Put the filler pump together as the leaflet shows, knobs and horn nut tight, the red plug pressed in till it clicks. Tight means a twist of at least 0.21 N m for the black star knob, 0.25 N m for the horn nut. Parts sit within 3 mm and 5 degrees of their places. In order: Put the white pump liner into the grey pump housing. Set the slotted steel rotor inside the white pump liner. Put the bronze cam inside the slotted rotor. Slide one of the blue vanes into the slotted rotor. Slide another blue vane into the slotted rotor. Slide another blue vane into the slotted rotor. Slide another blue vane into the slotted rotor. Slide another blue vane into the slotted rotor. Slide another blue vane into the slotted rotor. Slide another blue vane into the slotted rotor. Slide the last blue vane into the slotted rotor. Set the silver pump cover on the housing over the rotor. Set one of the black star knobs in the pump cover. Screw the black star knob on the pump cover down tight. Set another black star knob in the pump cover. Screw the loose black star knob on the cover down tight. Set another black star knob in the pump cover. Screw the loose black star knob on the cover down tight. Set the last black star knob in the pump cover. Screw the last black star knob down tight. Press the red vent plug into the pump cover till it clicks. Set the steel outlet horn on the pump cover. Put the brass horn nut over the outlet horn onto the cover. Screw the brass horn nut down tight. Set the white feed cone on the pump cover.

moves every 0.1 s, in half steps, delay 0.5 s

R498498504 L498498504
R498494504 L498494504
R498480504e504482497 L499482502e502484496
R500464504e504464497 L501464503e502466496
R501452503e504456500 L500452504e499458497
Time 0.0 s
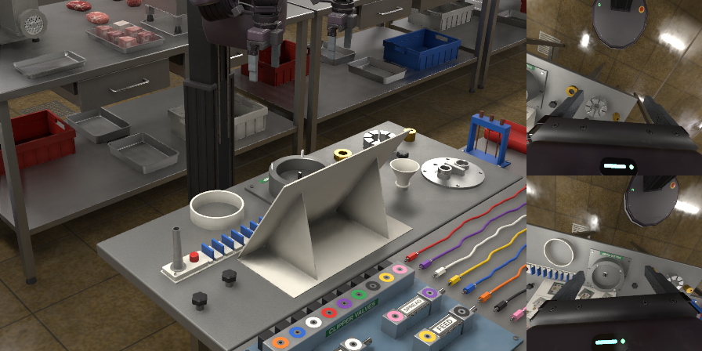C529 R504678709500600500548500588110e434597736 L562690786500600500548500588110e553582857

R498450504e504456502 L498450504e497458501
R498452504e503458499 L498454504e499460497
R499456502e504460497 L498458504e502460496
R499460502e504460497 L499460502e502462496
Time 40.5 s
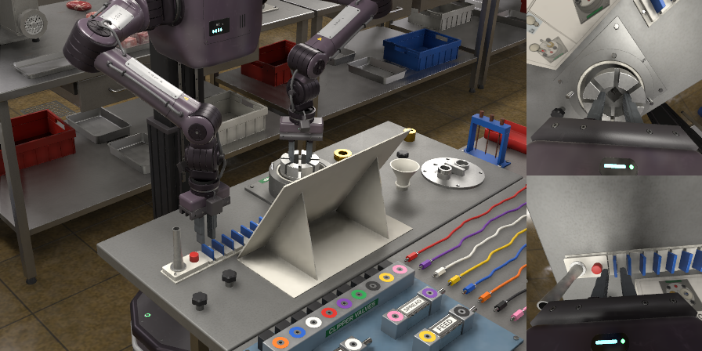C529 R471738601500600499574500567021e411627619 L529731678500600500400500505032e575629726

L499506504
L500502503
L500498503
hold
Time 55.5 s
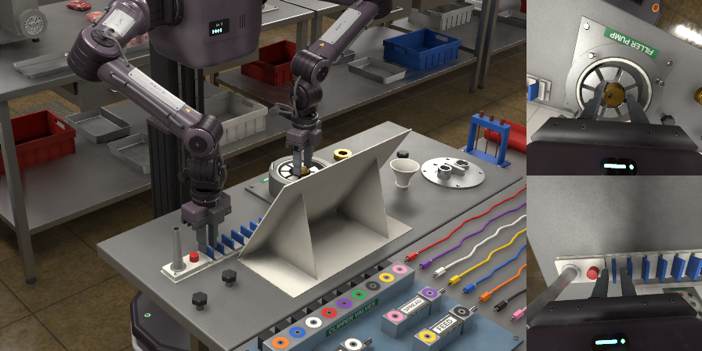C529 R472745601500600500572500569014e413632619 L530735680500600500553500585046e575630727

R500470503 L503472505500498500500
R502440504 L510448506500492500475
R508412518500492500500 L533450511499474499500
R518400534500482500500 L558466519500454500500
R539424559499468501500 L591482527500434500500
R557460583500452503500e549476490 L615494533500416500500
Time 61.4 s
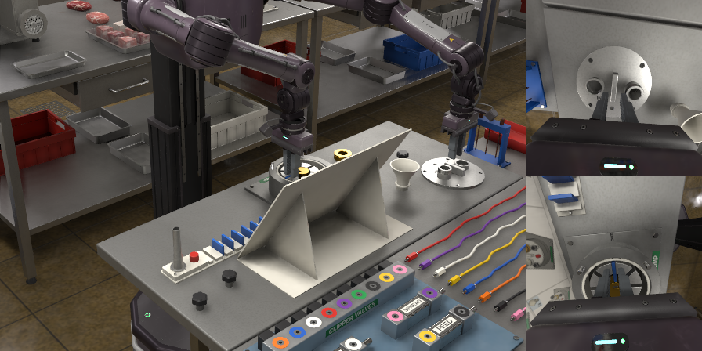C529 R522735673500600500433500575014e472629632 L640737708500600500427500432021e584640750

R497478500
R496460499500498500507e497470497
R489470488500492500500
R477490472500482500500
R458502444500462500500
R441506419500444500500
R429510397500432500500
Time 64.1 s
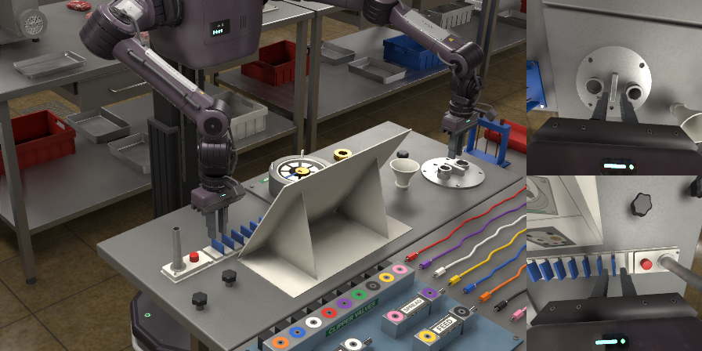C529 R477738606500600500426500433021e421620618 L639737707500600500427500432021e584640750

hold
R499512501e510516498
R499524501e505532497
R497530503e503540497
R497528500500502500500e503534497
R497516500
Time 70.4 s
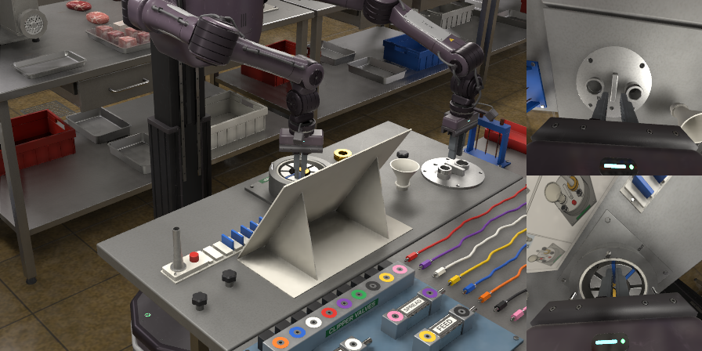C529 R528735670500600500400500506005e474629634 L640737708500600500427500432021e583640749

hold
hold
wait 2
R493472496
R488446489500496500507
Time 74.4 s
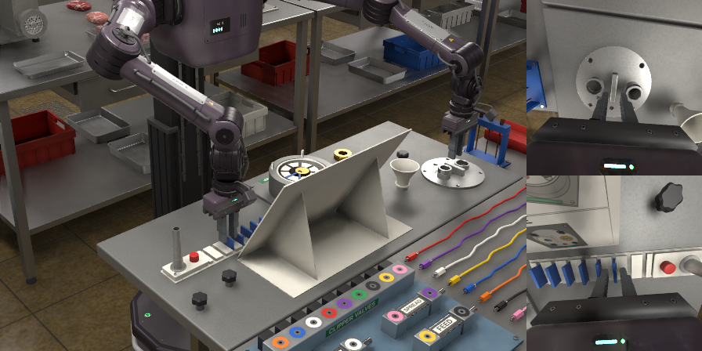C529 R483745611500600500426500433021e423631617 L640737707500600500427500432021e583640749

hold
hold
hold
hold
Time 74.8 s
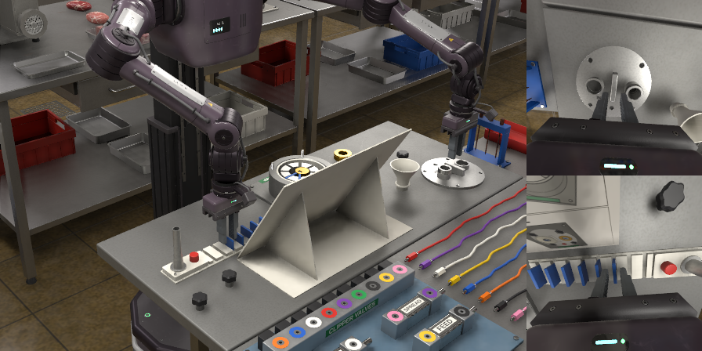C529 R483745611500600500426500433021e423631617 L640737708500600500427500432021e583640749

hold
R499472501
R499440504
R505412512500496500500
R512400529499492501500
R524424554499484501500
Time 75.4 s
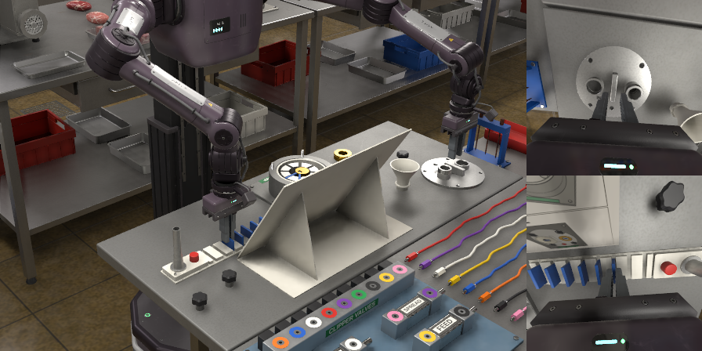C529 R483745611500600500426500433005e422631617 L640737707500600500427500432021e583640749

R539462577500474500500e542480497
R550488595501468501500e569488497
R556496606501466501500e585498501
R559500611500464500500e594504506
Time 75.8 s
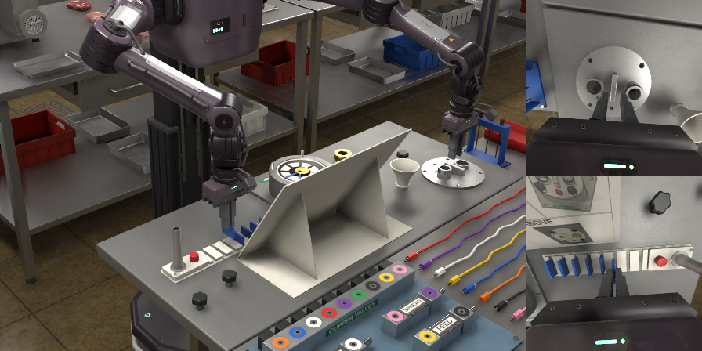C529 R484733612501600500427501432005e419626618 L640737707500600500427500432021e583640749

R558500613500464500500e597504511
R558498613501464499500e602508521
R556498611501464499500e601508528
R555500607501466499500e600506538
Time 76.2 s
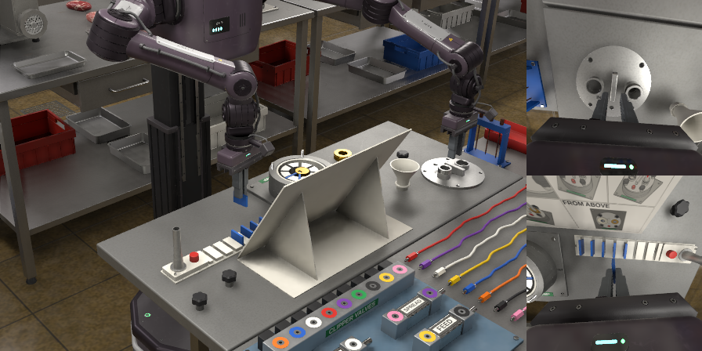C529 R492723628500600500440500420005e426621617 L639737708500600500427500432021e583640749

R551502599500468500500
R542502582500474500500
R529506561501480499500
R513514533501488499500
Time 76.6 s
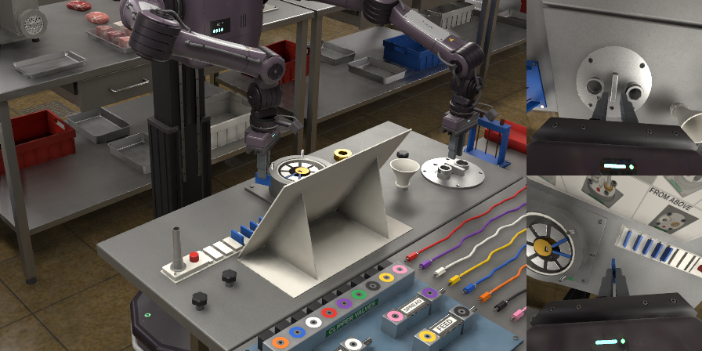C529 R505723652500600500465499406005e447622620 L640737708500600500427500432021e583640749

R504516514
R500514503
R497510500
R497504500
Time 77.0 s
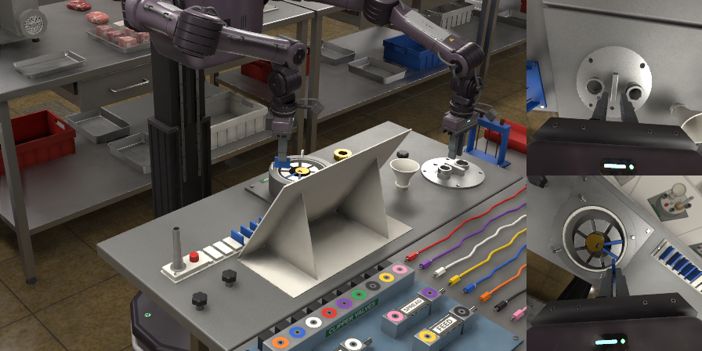C529 R517723674500600499488499401005e468623629 L640738708500600500427500432021e584640750

R497500500
hold
hold
hold
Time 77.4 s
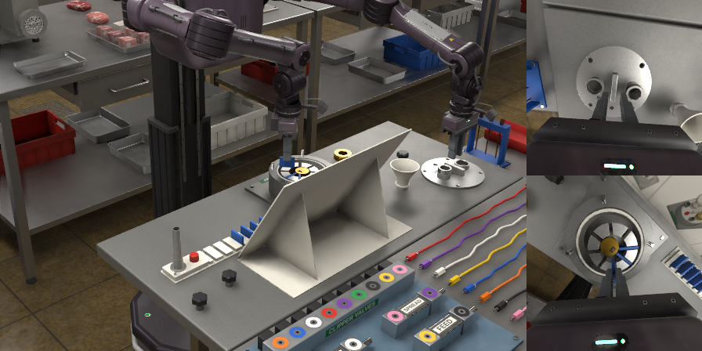C529 R520727679500600500493500400005e472626632 L640737707500600500427500432021e584640750

hold
hold
R496498499
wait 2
R497500500
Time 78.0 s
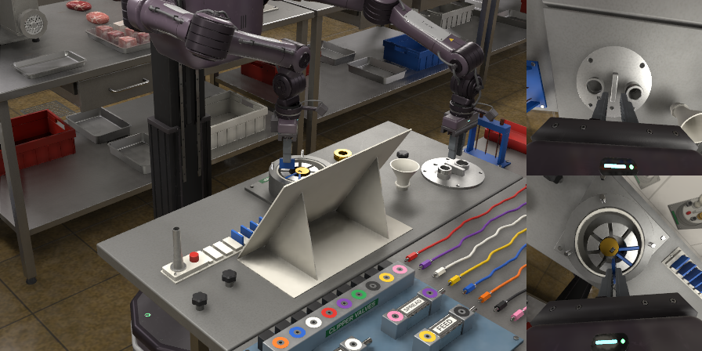C529 R520727679500600500493500400005e472626632 L640737708500600500427500432021e584640750

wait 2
R497504503
R497510503
R497514500
R497518500
R497520500
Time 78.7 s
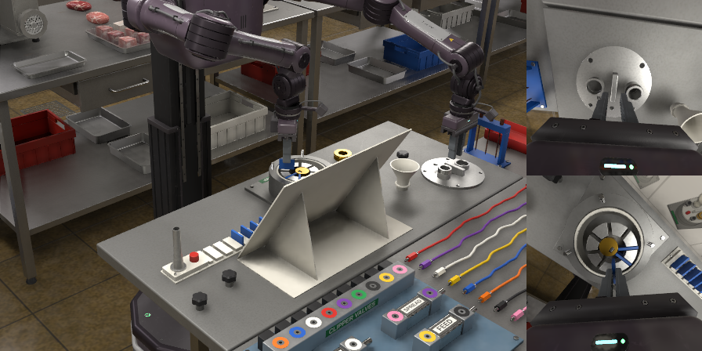C529 R520727679500600500493500400005e472626632 L640737708500600500427500432021e584640750

R497520500
R497518500
R497512500
hold
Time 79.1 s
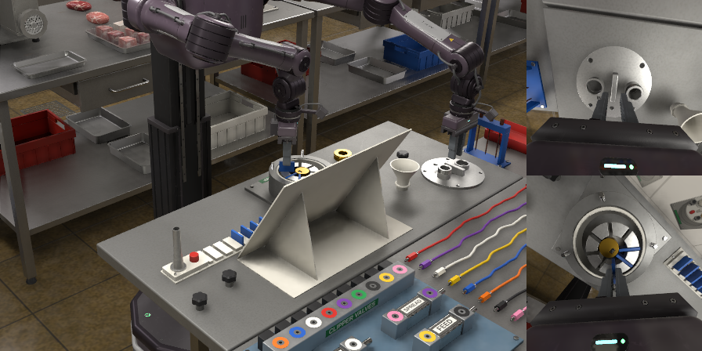C529 R520730679500600500493500400005e473628632 L640737708500600500427500432021e584640750

hold
R496498502
hold
hold
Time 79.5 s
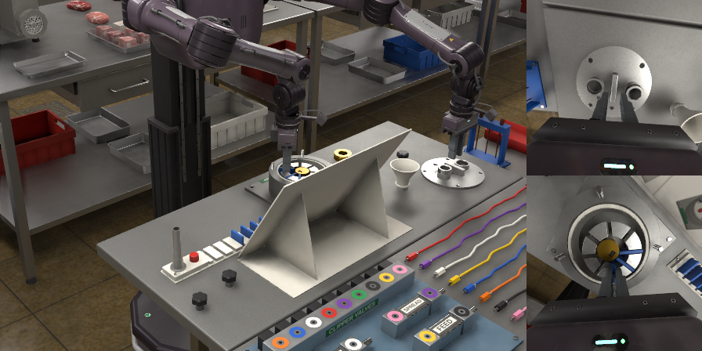C529 R520735679500600500493500400005e473630633 L640737708500600500427500432021e584640750

R497498500500498500510
R497498500500498500509
hold
R497500500
hold
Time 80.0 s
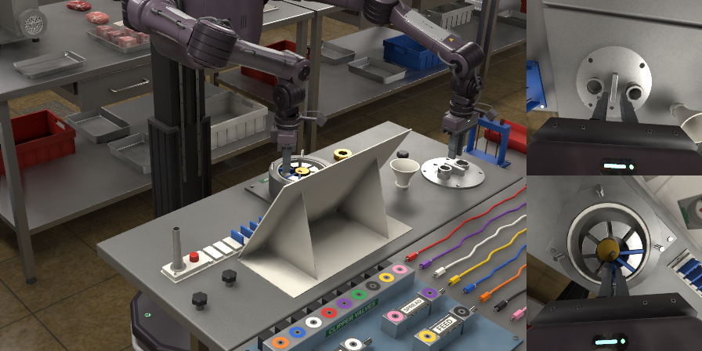C529 R520735679500600500493500400005e473631633 L640737708500600500427500432021e584640750

hold
hold
hold
R494472498500502500500
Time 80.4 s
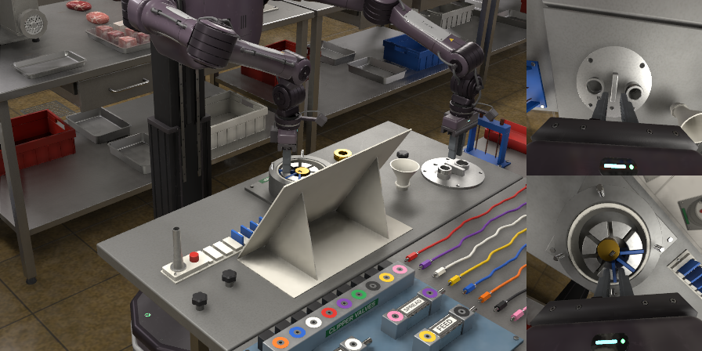C529 R520735679500600500494500400014e473631633 L640737708500600500427500432021e584640750

R491446489500504500507
R483442468499512499500
R470454444500520500500
R454480414500530500500
R442504390500538500500
R436518379500542500500e398502461
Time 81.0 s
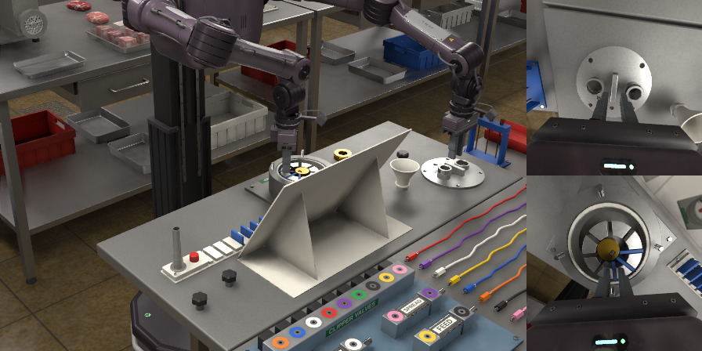C529 R519733679500600500493500400014e473629632 L640738708500600500427500432021e584640750

R436526376500544500500e400506471
R437528378500544500500e408508480
R438528380500542500500
R442528390500538500500
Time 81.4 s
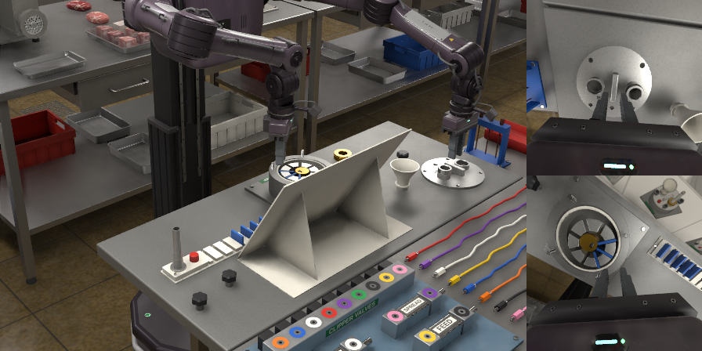C529 R513723666500600500478500402021e460624625 L640738708500600500427500432021e584640750

R450528405499534499500
R465526431497524500500
R479526460500514500500
R491518484500506500500
